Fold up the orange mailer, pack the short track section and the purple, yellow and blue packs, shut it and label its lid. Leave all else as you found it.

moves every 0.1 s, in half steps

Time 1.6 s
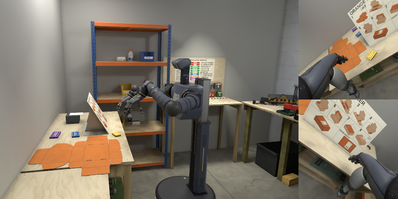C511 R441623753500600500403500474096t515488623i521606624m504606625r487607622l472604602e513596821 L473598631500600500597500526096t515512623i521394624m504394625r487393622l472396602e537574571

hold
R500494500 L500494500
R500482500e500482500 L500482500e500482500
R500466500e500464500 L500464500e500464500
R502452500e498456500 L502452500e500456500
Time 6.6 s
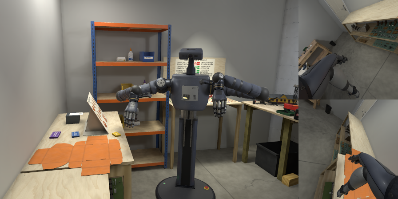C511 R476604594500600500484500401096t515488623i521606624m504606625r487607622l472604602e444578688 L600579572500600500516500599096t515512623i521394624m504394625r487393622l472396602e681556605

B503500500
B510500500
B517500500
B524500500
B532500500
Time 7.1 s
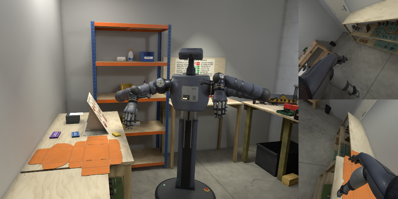C511 R475604586500600500484500401096t515488623i521606624m504606625r487607622l472604602e443578681 L598579564500600500516500599096t515512623i521394624m504394625r487393622l472396602e680556599

B539500500
B544500500
B550500500
B555500500
B560500500
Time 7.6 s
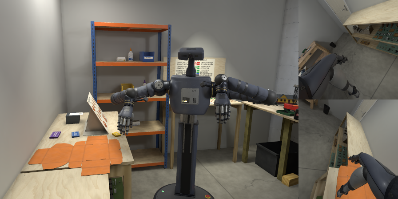C511 R470604559500600500484500401096t515488623i521606624m504606625r487607622l472604602e439578656 L594579538500600500516500599096t515512623i521394624m504394625r487393622l472396602e675556573

B563500500
B566500500
B569500500
B571500500
B571500500
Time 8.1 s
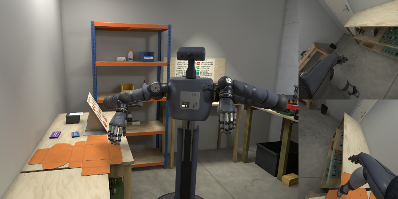C511 R464604522500600500484500401096t515488623i521606624m504606625r487607622l472604602e433578619 L588579500500600500516500599096t515512623i521394624m504394625r487393622l472396602e669556537

B571500500
B570500500
B568500500
B565500500
B562500500
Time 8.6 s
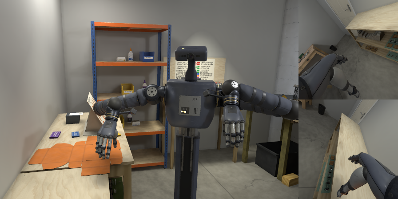C511 R458604485500600500484500401096t515488623i521606624m504606625r487607622l472604602e427578582 L582579463500600500516500599096t515512623i521394624m504394625r487393622l472396602e663556500

B559500500
B554500500
B549500500
B543500500
B537500500
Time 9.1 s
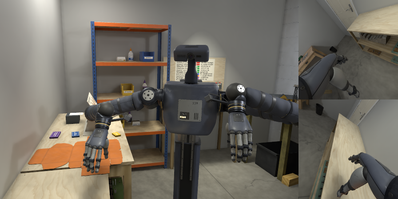C511 R454605457500600500484500401096t515488623i521606624m504606625r487607622l472604602e422578553 L577579436500600500516500599096t515512623i521394624m504394625r487393622l472396602e659556471

B530500500
B523500500
B516500500
B508500500
B502500499
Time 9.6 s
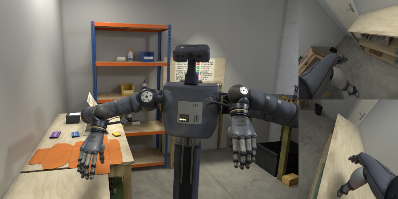C511 R452605448500600500484500401096t515488623i521606624m504606625r487607622l472604602e420578542 L576579427500600500516500599096t515512623i521394624m504394625r487393622l472396602e657556460

B500500494
B499500486
B499500478
B500500471
R496500501 L496500501 B500500465
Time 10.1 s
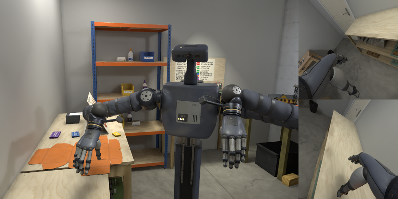C511 R445604457500600500476500403096t515488623i521606624m504606625r487607622l472604602e420578551 L566579426500600500524500597096t515512623i521394624m504394625r487393622l472396602e651556454

B500500459
B500500453
R501500502 B500500446
B500500441
R499500503 L497500499 B500500436
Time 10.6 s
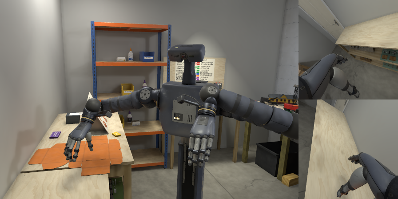C511 R427604482500600500458500409096t515488623i521606624m504606625r487607622l472604602e421577577 L540579427500600500542500591096t515512623i521394624m504394625r487393622l472396602e630556439

B500500432
B500500428
B500500425
B500500422
B500500420
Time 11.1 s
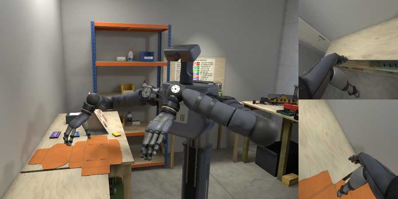C511 R412604522500600500434500425096t515488623i521606624m504606625r487607622l472604602e433577615 L504579438500600500566500575096t515512623i521394624m504394625r487393622l472396602e594556423

B500500418
B500500417
B500500417
B500500417
B500500418
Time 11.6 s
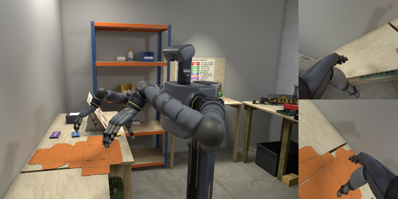C511 R409604570500600500414500450096t515488623i521606624m504606625r487607622l472604602e458577651 L470579461500600500586500550096t515512623i521394624m504394625r487393622l472396602e551556419

B500500420
B500500422
B500500424
B500500428
B500500432
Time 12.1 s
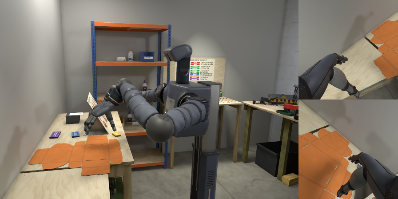C511 R419604612500600500403500476096t515488623i521606624m504606625r487607622l472604602e490577676 L447579490500600500597500524096t515512623i521394624m504394625r487393622l472396602e512556427

B500500437
B500500442
B500500447
B500500452
L502500498 B500500459
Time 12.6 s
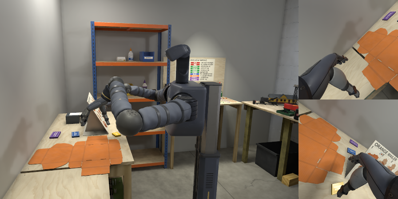C511 R434604640500600500400500497096t515488623i521606624m504606625r487607622l472604602e518577688 L436579514500600500600500503096t515512623i521394624m504394625r487393622l472396602e485556440

R500500498 B500500466
B500500473
B500500479
L500500498 B500500486
R498498498 B500500493
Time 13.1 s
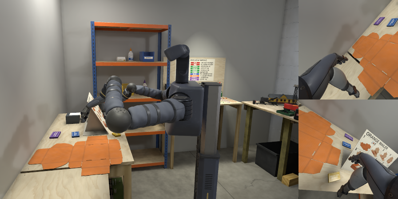C511 R441604650500600500400500505096t515488623i521606624m504606625r487607622l472604602e531577691 L433579524500600500600500494096t515512623i521394624m504394625r487393622l472396602e474556447

hold
R500500498
L502500498
hold
hold
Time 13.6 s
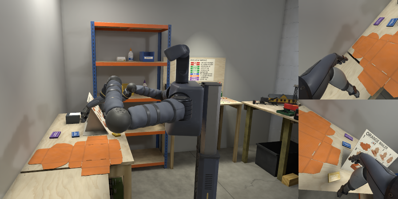C511 R441604649500600500400500506096t515488623i521606624m504606625r487607622l472604602e531577691 L433579524500600500600500494096t515512623i521394624m504394625r487393622l472396602e474556447

hold
hold
R500500498498500500500
R500502490494500499500
R499504480488502498500
R498504466479504497500e496504499
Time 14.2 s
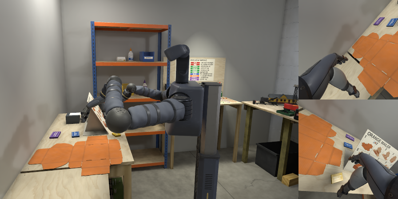C511 R441605646501600493400501506096t515488623i521606624m504606625r487607622l472604602e530579691 L433579524500600500600500494096t515512623i521394624m504394625r487393622l472396602e474556447

R498504454469504497500e496500499
R499502441461506496500e498508498
R499500429452508494500e491510495
R499492419443510489500e489512494
R500484411437512484500e487510494
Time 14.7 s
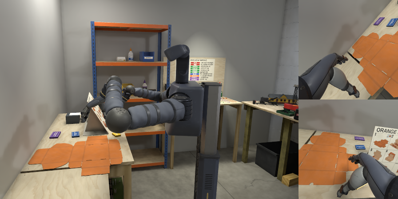C511 R441604625506587451401513511096t515488623i521606624m504606625r487607622l472604602e528581690 L433579524500600500600500494096t515512623i521394624m504394625r487393622l472396602e474556447

R499476407430514481500e489512494
R499464407423518474500e487514492
R500452411418520467500e486518490
R495440418412522460500e486518490
R488432427407524450500e484518488
